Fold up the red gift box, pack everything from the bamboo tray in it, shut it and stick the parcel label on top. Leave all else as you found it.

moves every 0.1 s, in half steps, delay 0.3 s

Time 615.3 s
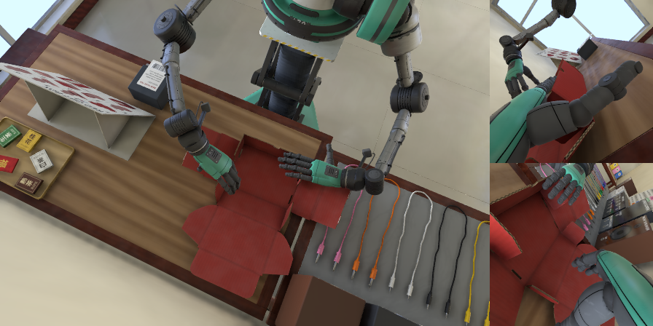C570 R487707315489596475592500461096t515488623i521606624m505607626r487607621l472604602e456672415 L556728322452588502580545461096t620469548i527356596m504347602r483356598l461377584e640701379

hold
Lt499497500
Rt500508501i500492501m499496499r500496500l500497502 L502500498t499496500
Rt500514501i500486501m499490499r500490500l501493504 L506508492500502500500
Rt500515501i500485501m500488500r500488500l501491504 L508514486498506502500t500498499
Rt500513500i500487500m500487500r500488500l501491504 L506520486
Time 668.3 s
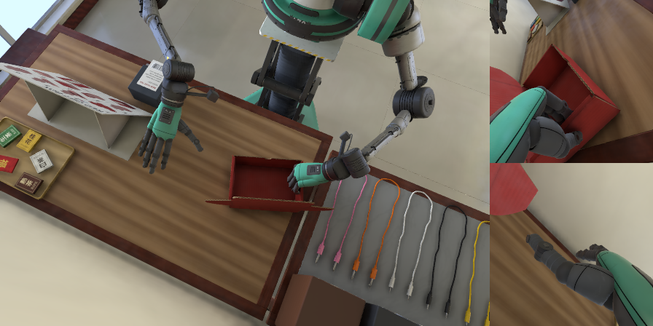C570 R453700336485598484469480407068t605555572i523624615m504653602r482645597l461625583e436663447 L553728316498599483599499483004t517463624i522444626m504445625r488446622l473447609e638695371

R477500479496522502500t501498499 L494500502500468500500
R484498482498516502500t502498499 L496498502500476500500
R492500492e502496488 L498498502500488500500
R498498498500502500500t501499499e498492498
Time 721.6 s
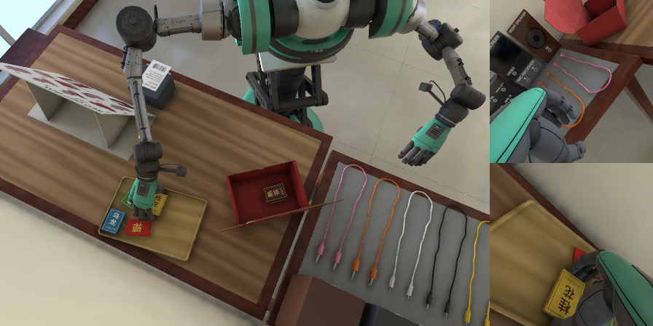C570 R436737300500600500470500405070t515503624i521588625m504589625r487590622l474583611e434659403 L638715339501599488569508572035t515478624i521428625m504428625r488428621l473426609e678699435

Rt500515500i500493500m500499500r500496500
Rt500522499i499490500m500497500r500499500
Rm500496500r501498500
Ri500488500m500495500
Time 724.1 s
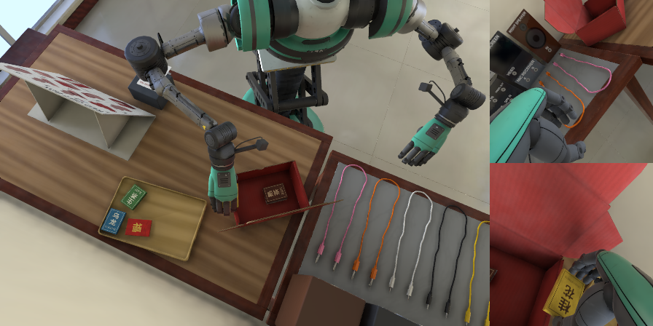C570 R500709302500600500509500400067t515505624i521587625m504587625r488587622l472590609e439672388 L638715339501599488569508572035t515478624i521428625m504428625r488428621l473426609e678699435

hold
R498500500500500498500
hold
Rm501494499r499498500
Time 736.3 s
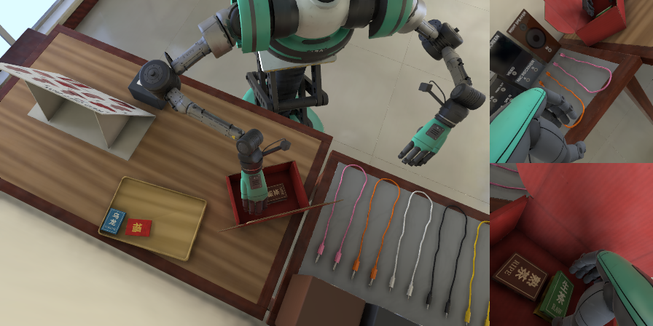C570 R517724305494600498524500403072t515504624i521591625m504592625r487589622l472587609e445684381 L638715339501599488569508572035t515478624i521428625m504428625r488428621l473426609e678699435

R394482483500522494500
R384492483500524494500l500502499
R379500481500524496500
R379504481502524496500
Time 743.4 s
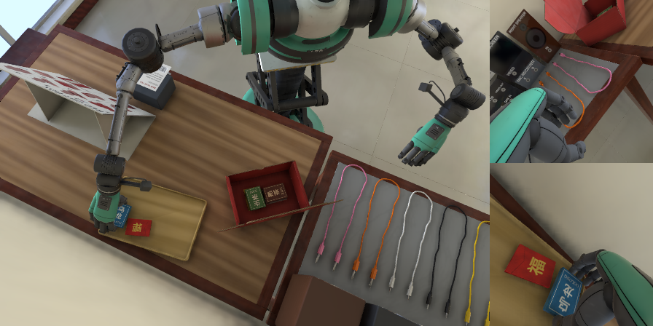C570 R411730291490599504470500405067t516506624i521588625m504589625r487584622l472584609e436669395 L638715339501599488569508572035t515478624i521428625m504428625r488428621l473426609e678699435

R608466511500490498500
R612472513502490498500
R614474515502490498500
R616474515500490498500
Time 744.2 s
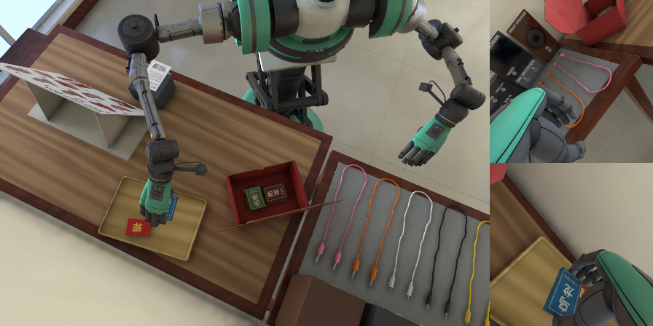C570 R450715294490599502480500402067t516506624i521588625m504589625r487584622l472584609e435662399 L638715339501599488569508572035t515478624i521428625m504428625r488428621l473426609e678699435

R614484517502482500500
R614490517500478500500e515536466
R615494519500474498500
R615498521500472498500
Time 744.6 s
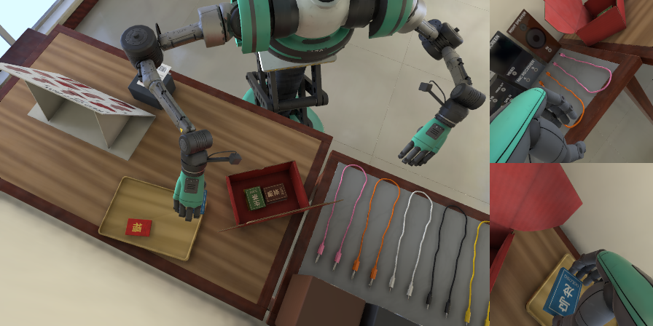C570 R475710298490599501490500401067t516506624i521588625m504589625r487584622l472584609e436667395 L638715339501599488569508572035t515478624i521428625m504428625r488428621l473426609e678699435

R617502523502470500500
R617502521500468500500
R609504519500470500500
R570502512500480498500
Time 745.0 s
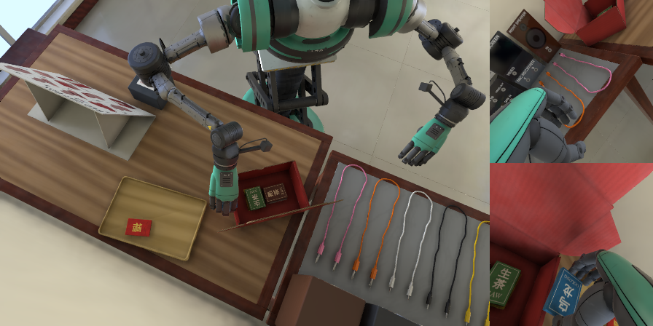C570 R498709302490599499508500400067t516506624i521588625m504589625r487584622l472584609e440675387 L638715339501599488569508572035t515478624i521428625m504428625r488428621l473426609e678699435

R528500505
R502498502t499517499i499489500m501494500r501499500
hold
hold
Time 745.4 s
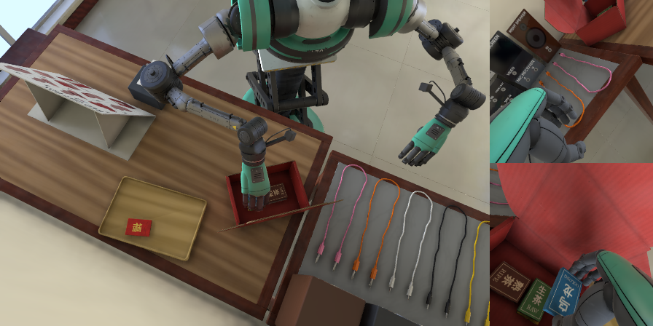C570 R516710305490599498524500403067t516506624i521588625m504589625r487584622l472584609e447683378 L638715339501599488569508572035t515478624i521428625m504428625r488428621l473426609e678699435

R500538500
R500574500
R498590502e494512514
R498574502
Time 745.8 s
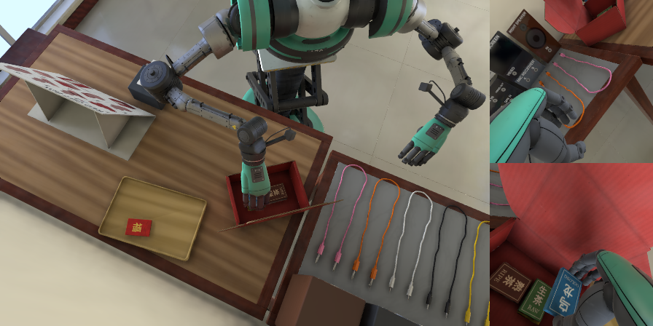C570 R516710305490600498524500403067t515506624i521588625m504589626r488584622l472584609e447683378 L638715339501599488569508572035t515478624i521428625m504428625r488428621l473426609e678699435

R500558502
R500546502
R500528500
hold
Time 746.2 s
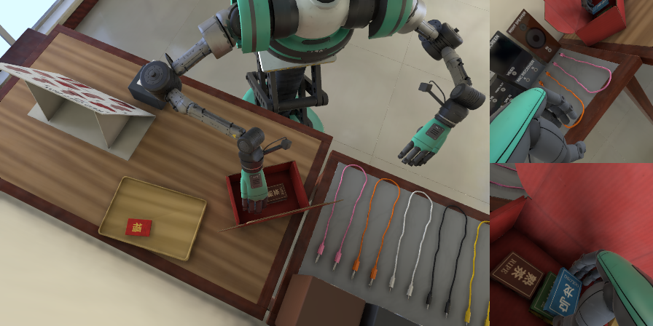C570 R516726305490600498524500403067t515506624i521588625m504589626r488584622l472584609e446685381 L638715339501599488569508572035t515478624i521428625m504428625r488428621l473426609e678699435

Rt501517499r500498500
R500498502
hold
Rt500509500i500494500m500497500r500499500
R500496500t499500500i501500500m500501500r500501500
R500494500t500499500i500501500l500501500
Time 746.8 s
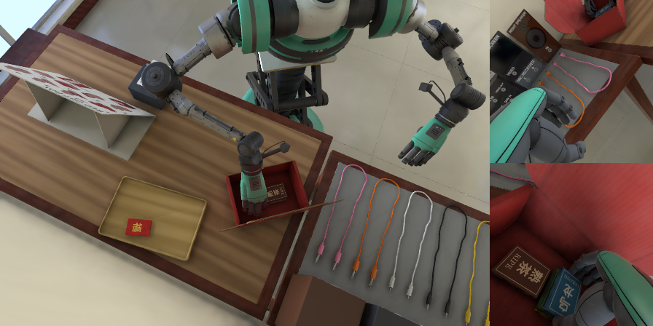C570 R516731305490600498524500403067t515506624i521588625m504589626r488584622l472584609e446687382 L638715339501599488569508572035t515478624i521428625m504428625r488428621l473426609e678699435

R500492500t500499500i500502500m500502500r500502500l500502500
R498472500t500498500i499502500m500502500r500503500l500503500
R496434498500502500500t500498500i500503500m500503500r500504500
R484410496500504500500t500496500r500506500l500505499
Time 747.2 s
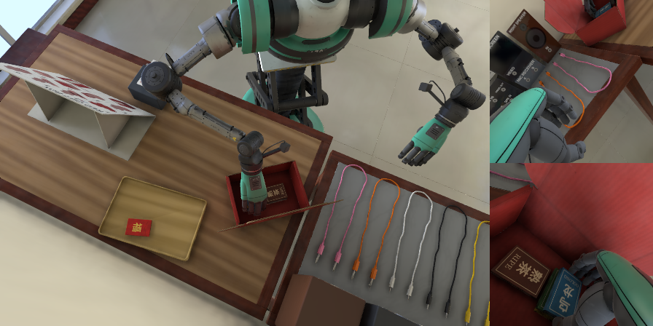C570 R516730305490600498524500403070t515504624i521589625m504590626r488584622l472585609e446687382 L638715339501599488569508572035t515478624i521428625m504428625r488428621l473426609e678699435

R470412495500506498500t500497500m500501500r500507500l500508498
R446434491500510496500
R424456488502516494500l500503499
R404478484502520492500
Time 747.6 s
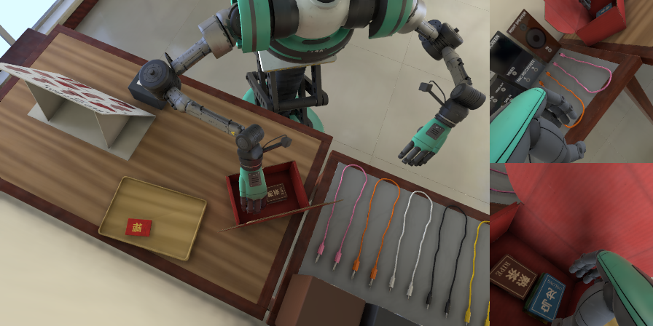C570 R514718305490600498523500403076t515502624i521592625m504593626r488590622l472590608e446684381 L638715339501599488569508572035t515478624i521428625m504428625r488428621l473426609e678699435

R390490483502522492500
R385500481502522492500
R383504479500520492500l501499500
R385510477500516494500
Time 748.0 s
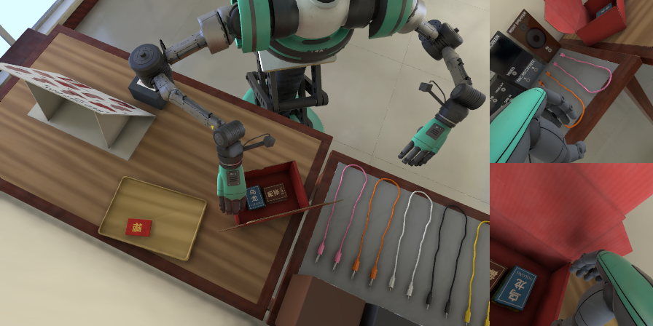C570 R498710302495600499512500401077t515500624i521593625m504593626r488594622l472595607e440676387 L638715339501599488569508572035t515478624i521428625m504428625r488428621l473426609e678699435

R385516475500512498500l500501500
R389524473500508498500l500501500
R389526471500506500500
R389528471500504500500
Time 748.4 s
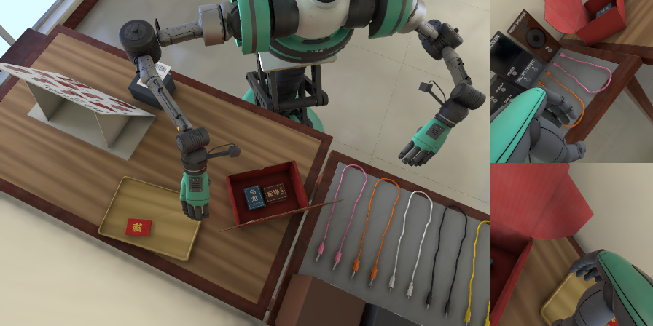C570 R476711298500600500499500400077t515500624i521593625m504593626r488594622l473594607e435665397 L638715339501599488569508572035t515478624i521428625m504428625r488428621l473426609e678699435

R391528471500504500500
R391528471
R391528471498504502500
R389528469498504502500
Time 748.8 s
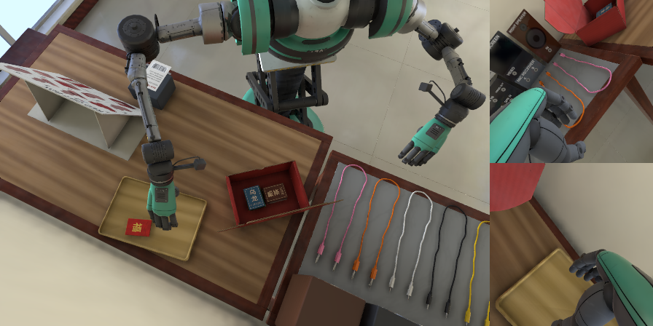C570 R454717292501600501496501400077t515500624i521593625m504593626r488594622l473595607e435662399 L638715339501599488569508572035t515478624i521428625m504428625r488428621l473426609e678699435

R389528469498504502500
R413522476
R456512487500502502500e509512478
Re504500494
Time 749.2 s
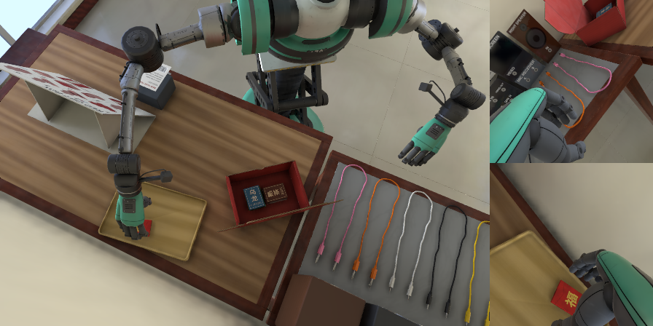C570 R432722286501600501493501400077t515500624i521593625m504593626r488594622l473595607e436668395 L638715339501599488569508572035t515478624i521428625m504428625r488428621l473426609e678699435

hold
hold
hold
R500500500
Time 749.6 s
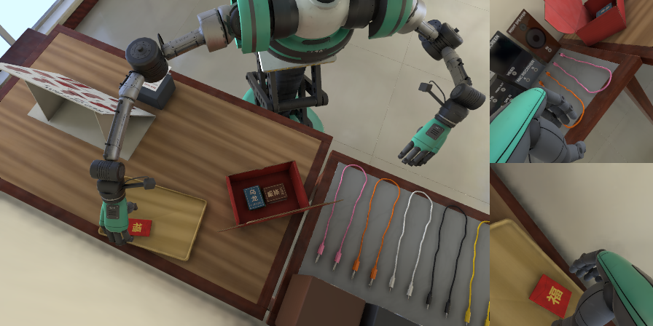C570 R423725283500600500492501400077t515500624i521593625m504593626r488594622l473595607e438673390 L638715339501599488569508572035t515478624i521428625m504428625r488428621l473426609e678699435

hold
Ri499501500m500499500
Rt500497500i498504500m500487497r500493499l500498501
Rt500493500i496509500m500464482r500470491l502482503
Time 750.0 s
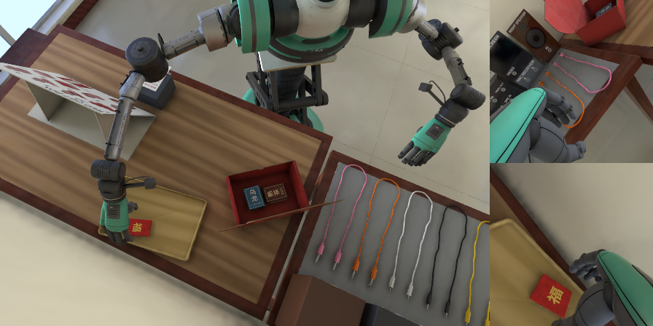C570 R423725283500600500492500400077t515500624i521593625m504593626r488594622l473595607e438673390 L638715339501599488569508572035t515478624i521428625m504428625r488428621l473426609e678699435

Rt500490499i495511499m501457463r501451469l506454492
Rt500491498i496508498m502467454r502456454l507446467
Rr501477457l503467453
Rr501495475l501490462
Rm500499496l499502483
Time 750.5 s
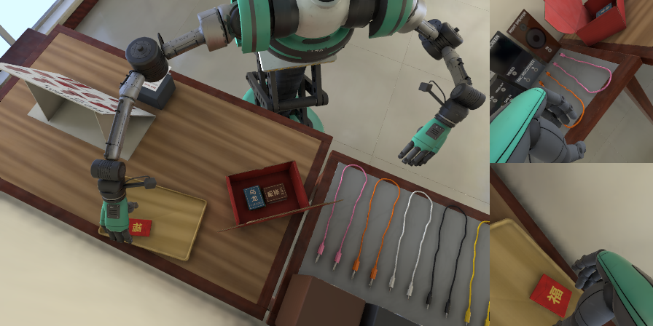C570 R423725283500600500492500400072t515493624i517602625m504558607r488562612l475573610e438673390 L638715339501599488569508572035t515478624i521428625m504428625r488428621l473426609e678699435

Rr501501496l501500495
Rr500500498l501500498
hold
hold
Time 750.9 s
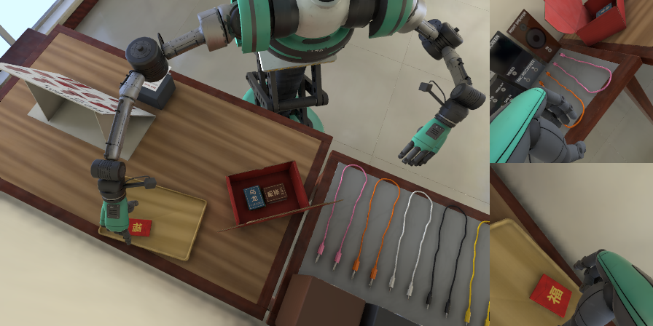C570 R423725283500600500492500400071t515488623i515604624m506544575r490540568l478539562e438673390 L638715339501599488569508572035t515478624i521428625m504428625r488428621l473426609e678699435

Rl500500499
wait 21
Rt501502501i500499500
R500506500t501513502i500494501
R500514498t501516500i500489501
R500518498t500516496i500491500
R500518498t500510492
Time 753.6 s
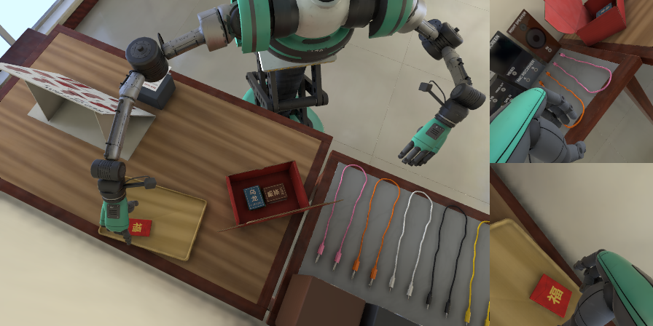C570 R423725283500600500492500400068t515489623i515602625m506544575r490540566l479539560e438673390 L638715339501599488569508572035t515478624i521428625m504428625r488428621l473426609e678699435

R500518498i500493491
R502518496498498500500t500502495i500497495
R500516496i500496492
R500518498t500503499i500499501m500500499
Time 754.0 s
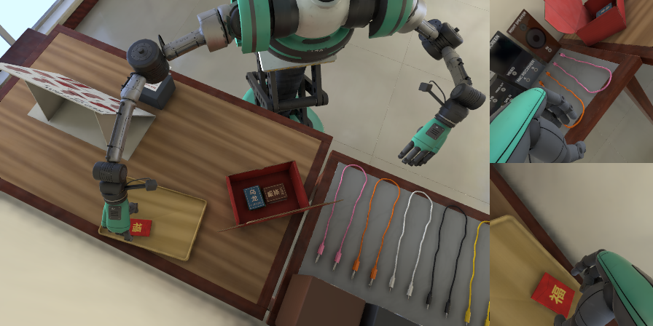C570 R423728283500600501492501400043t516508618i515590626m506544575r490540566l479539560e439674390 L638715339501599488569508572035t515478624i521428625m504428625r488428621l473426609e678699435

R500518498t500499500i500498497
R502520498t499500500
R500522498
R500524500m500500501
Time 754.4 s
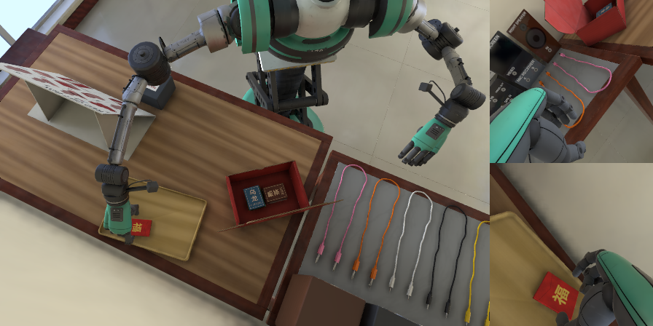C570 R423731282500600500493500400039t516510615i515585619m506544574r490540566l479539560e439676389 L638715339501599488569508572035t515478624i521428625m504428625r488428621l473426609e678699435

R500526500
R500526500
R500518500
hold
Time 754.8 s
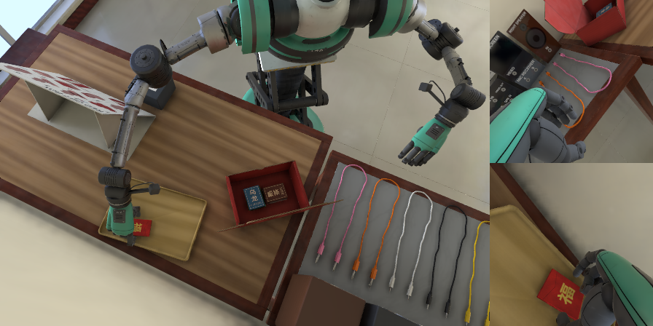C570 R423736282500600500493500400039t515510615i515584617m506544574r490540566l479539560e440678388 L638715339501599488569508572035t515478624i521428625m504428625r488428621l473426609e678699435

hold
Rt501499500i500501500
hold
Rt501504493i500496493
R500508502t501505493
Rt501505493i501495493
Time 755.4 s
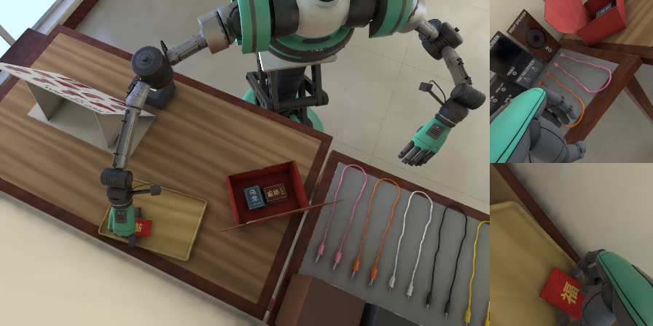C570 R423739282500600499493499400038t515510615i515584616m506544575r490540566l479539560e441679388 L638715339501599488569508572035t515478624i521428625m504428625r488428621l473426609e678699435

R500500500t501504497i501496497
R500498500t501505498i501495498
Rt500505499
Rt500501499i500498499
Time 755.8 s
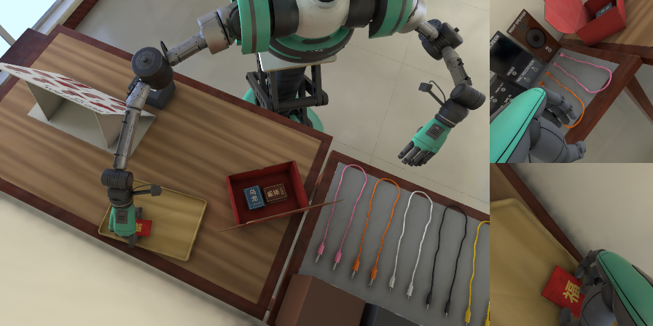C570 R423740282500600500493500400031t516515608i516578608m506544575r490540566l479539560e441679388 L638715339501599488569508572035t515478624i521428625m504428625r488428621l473426609e678699435

R500502500t499503499i500495499m500500498r500501498l500500499
Rt500506499i501493498m500500497r500500497l501500497
Rt500507499i501492498m500500497
Rm500500497r500500497l501501497
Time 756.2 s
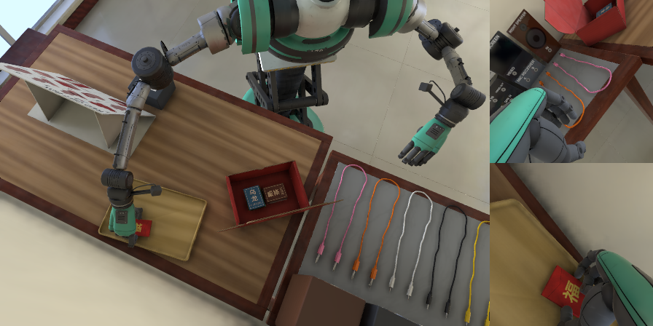C570 R423740282500600500493500400029t517517607i516578608m506544575r490540566l479539560e441679387 L638715339501599488569508572035t515478624i521428625m504428625r488428621l473426609e678699435

Rm500500497r500500497l501501497
Rm500500497
R500498500m500500497r500500497l500500498
R504480502
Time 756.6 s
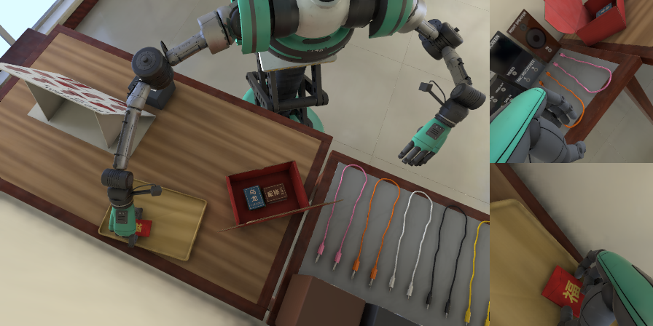C570 R423740282500600500493500400029t516517607i516578608m506544571r490540563l479539557e441679387 L638715339501599488569508572035t515478624i521428625m504428625r488428621l473426609e678699435

R512456502m500500497r500501497l500500498
R528436507
R548432513m501500497r500501498l500501498
R571438520
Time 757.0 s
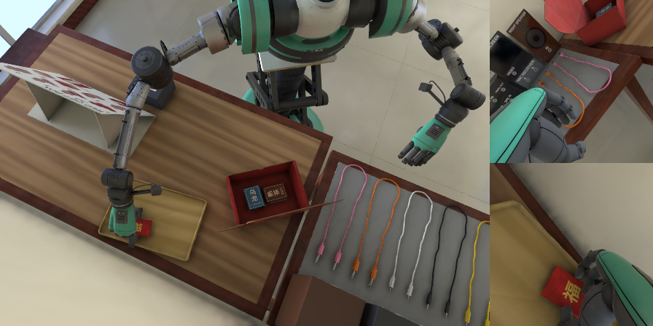C570 R424739282500600500493500400029t516517607i516577608m506544568r490540560l479540554e440679388 L638715339501599488569508572035t515478624i521428625m504428625r488428621l473426609e678699435

R589446526m500501498r500501499
R603456529502502498500
R611462533t499507498m500501499r500501499l500501499
R615466535500502498500
